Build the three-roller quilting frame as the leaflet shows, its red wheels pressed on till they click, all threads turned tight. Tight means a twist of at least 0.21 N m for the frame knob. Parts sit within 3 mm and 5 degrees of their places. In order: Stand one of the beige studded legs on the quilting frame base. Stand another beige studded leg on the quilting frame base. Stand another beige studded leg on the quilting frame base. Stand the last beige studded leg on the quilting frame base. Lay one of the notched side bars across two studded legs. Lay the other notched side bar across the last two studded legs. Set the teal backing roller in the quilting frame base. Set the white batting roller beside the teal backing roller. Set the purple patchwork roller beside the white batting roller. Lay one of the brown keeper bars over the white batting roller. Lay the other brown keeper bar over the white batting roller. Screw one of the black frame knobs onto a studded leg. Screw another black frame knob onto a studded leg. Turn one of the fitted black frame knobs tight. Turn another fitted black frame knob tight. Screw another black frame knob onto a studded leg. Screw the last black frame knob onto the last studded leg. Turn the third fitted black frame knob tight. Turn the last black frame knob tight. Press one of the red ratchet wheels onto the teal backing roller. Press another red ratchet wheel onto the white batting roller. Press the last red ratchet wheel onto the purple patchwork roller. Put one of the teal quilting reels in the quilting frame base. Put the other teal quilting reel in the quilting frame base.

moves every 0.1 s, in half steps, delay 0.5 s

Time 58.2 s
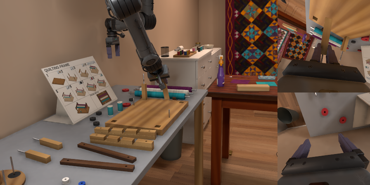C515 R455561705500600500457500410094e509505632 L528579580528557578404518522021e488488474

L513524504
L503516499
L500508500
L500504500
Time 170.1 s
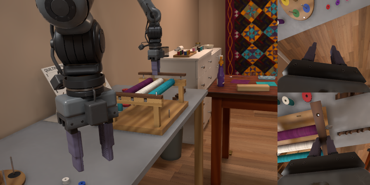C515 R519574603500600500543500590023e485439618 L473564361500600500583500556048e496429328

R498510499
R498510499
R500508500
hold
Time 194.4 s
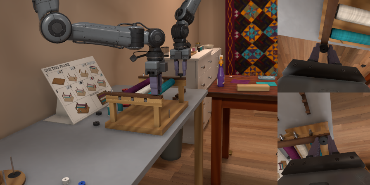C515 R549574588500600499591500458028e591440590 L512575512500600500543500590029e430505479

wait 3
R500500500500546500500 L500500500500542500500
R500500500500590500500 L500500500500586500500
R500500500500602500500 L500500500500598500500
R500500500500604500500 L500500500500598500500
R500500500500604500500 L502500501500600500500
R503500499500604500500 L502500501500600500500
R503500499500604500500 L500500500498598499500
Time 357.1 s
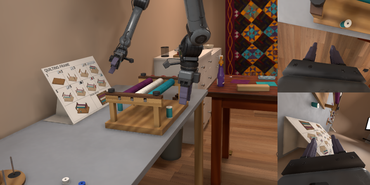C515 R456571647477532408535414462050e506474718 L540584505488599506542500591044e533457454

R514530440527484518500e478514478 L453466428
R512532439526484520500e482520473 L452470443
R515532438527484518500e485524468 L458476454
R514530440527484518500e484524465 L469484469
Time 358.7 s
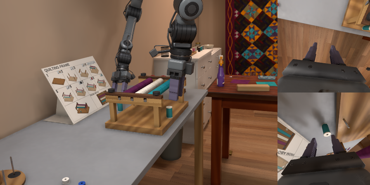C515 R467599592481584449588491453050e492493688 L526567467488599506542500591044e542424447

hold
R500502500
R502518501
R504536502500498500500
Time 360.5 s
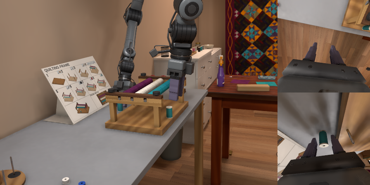C515 R468611587479587455591500458040e492498674 L526567467488599506542500591044e542425447

hold
R500476500
R500454500500498500500
R502454501500488500500
R504466500500476500500
R508472497500468500500e464478513
R513476497500466500500
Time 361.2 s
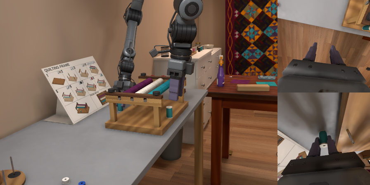C515 R468611587479587455591500458026e492498674 L526567467488599506542500591044e542425447

R513478500500464500500
R521478499500464500500
R521478499500464500500
R525480499501464498500
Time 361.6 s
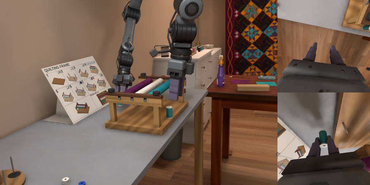C515 R469602587483587453594500466026e489495680 L526567467488599506542500591044e542425447

R527480500501464498500
R531480500500464500500
R538480501500464500500
R540478500500464500500
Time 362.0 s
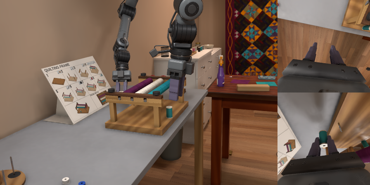C515 R472596586496587450600501493026e482490682 L526567467488599506542500591044e542425446

R534480499501464498500e471486486
R527486500501466498500e470488479
R518496500500470500500e478492478 L498498499
R513506500500474500500
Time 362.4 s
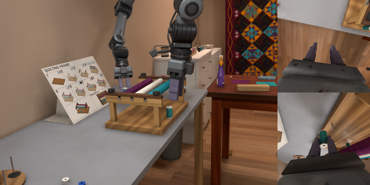C515 R479592586510587451598501521026e477487682 L526567467488599506542500591044e542424446

R506518501500484500500
R502524501
R502520501
R500510500
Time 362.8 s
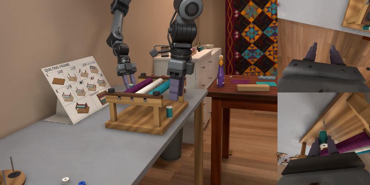C515 R486587586523587456588500547026e471485680 L526567467488599506542500591044e542425447

hold
hold
R500500500
hold
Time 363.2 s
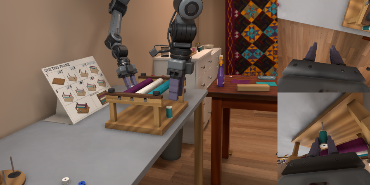C515 R488591586528587459582501558026e469485675 L526567467488599506542500591044e542424447

hold
R500502500
R500504500501500498500
R501506498
R500508500
R502510501
R500512500
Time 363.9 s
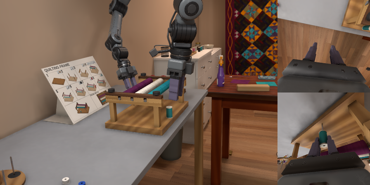C515 R488592586528587459582501557026e470486674 L526567467488599506542500591044e542424447

R500510500
R500510500
R500512500
R501512498
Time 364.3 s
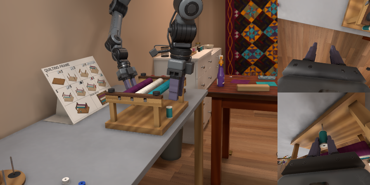C515 R488593586529587459582500557026e470486673 L526567467488599506542500591044e542424447

R501510498
R500510500
R500510500
R500512500
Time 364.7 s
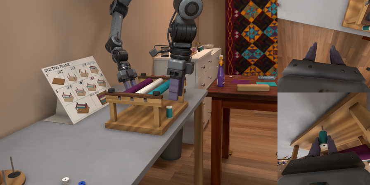C515 R488596586529587459582500557026e471487672 L526567467488599506542500591044e542424447

R500512500
R501510498
R500510500
R500512500
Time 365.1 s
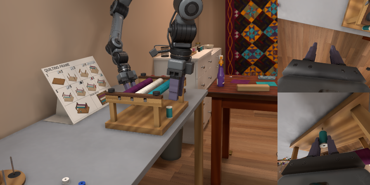C515 R488598586529587459582500557026e472488671 L526567467488599506542500591044e542424447

R500512500
R500510500
R500508500
hold
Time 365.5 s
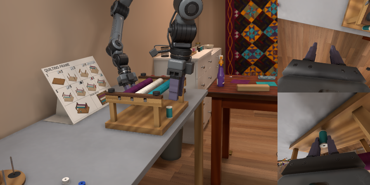C515 R488601586529587459582500557026e472489669 L525567467488599506542500591044e542424447

hold
R500500500
hold
hold
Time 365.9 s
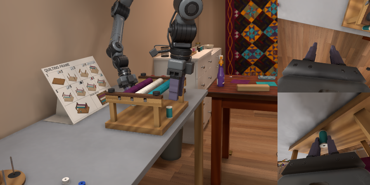C515 R488603586529587459582500557026e473490668 L526567467488599506542500591044e542424447

hold
R500500500500500500518
hold
hold
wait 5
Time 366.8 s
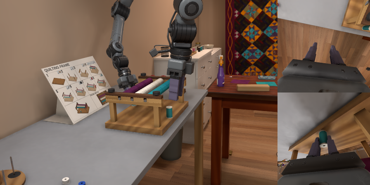C515 R488604586529587459582500557027e473490668 L526567467488599506542500591044e542424447

R500480500
R500456500
R496434507
R497420514
R496412525
R496410531
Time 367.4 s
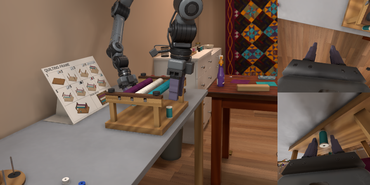C515 R488603586529587459582500557044e473490668 L526567467488599506542500591044e542424447

R496412536e481454560
R496412536e483450556
R496412536e488452555
R496414534e492454552
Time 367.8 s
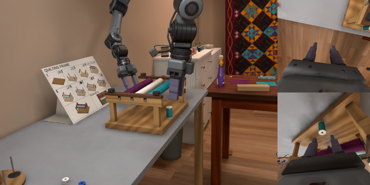C515 R488587588528587459582500557044e470485677 L526567467488599506542500591044e542424447

R498426530e494458544
R498438526
R498456517
R498472513
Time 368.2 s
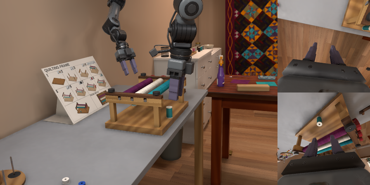C515 R487567596528587459582500557044e467475691 L525567467487599506542500591044e542424447

R501486507
hold
hold
hold
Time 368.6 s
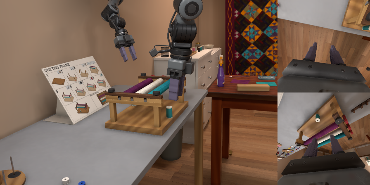C515 R486552603528587459582500557044e466466700 L526567467488599506542500591044e542424447

hold
hold
hold
hold
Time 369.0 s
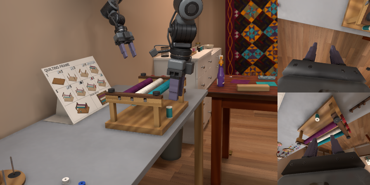C515 R486549604529587459582500557044e466464703 L526567467488599506542500591044e542424447

hold
hold
hold
hold
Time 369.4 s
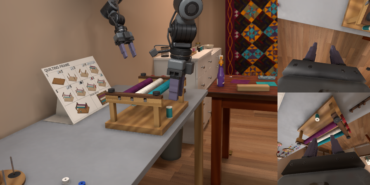C515 R486549604529587459582500557044e466464702 L526567467488599506542500591044e542424447

hold
hold
hold
hold
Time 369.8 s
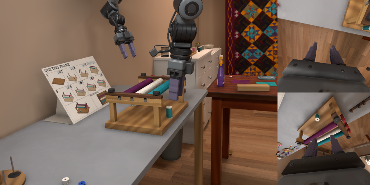C515 R486549604529587459582500557044e466464702 L526567467488599506542500591044e542424447

done
